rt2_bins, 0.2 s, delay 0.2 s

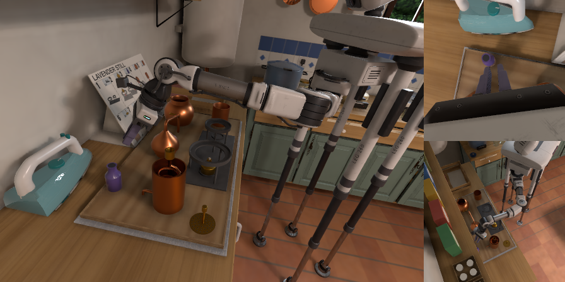R 964 -2 165, 50 -7 -86, -15 -99 0, 15. Base. Camera 1006 590 524, -39 -76 -52, -91 39 11

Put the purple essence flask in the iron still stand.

0 128 128 128 128 128 128 101 128 128 128
